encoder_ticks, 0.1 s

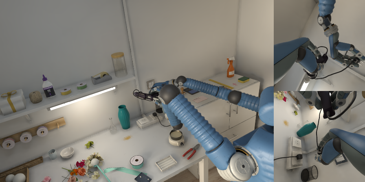R joints 87 -1 120 50 54 49 164, 975 148 222, 55 2 -84, 48 81 33, 28, tips 27 47 198, 37 100 199, 7 103 199, -22 97 194. L joints 137 15 16 119 -12 97 -55, 818 247 353, 96 29 -2, -16 47 -87, 25, tips 28 -49 197, 37 -104 200, 7 -97 200, -22 -90 192. Torso joints 60. Camera -441 898 1082, 84 -34 -43, -44 -89 -15
3037,2033,3412,2612,2660,2606,3916,28,27,47,198,37,100,199,7,103,199,-22,97,194,3612,2220,2227,3399,1907,3156,1426,25,28,-49,197,37,-104,200,7,-97,200,-22,-90,192,60

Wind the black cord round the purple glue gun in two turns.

3009,2021,3432,2601,2700,2633,3901,13,30,84,186,37,79,193,7,91,195,-22,97,194,3597,2294,2287,3388,1921,3150,1527,10,30,-83,185,37,-81,192,8,-84,194,-22,-88,192,58
